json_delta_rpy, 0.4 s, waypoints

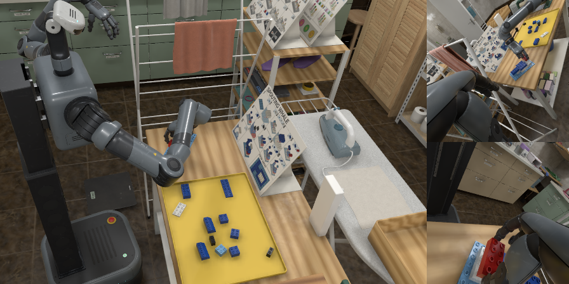R 447 -57 881, 0 0 -100, -62 79 0, 39, tips 16 8 124, 27 81 125, 6 45 64, -14 42 57. L 280 412 1204, 0 0 -100, -66 75 0, 96, tips 17 13 122, 29 -106 123, 6 -107 125, -18 -107 121. Base. Camera -73 -1281 2129, 37 63 -68, 89 -44 7

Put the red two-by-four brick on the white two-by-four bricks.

{"right": {"position": {"x": -1.0, "y": 6.3, "z": -3.9}, "rotation": {"roll": 0.1, "pitch": 0.0, "yaw": 1.4}, "grip": 0.25, "thumb": {"thumb_x": 3.2, "thumb_y": 20.3, "thumb_z": -1.3}, "index": {"index_x": -2.0, "index_y": -20.1, "index_z": -3.1}, "ring": {"ring_x": 0.1, "ring_y": -0.2, "ring_z": 0.2}}, "left": {"position": {"x": -0.5, "y": -1.2, "z": 0.5}}}
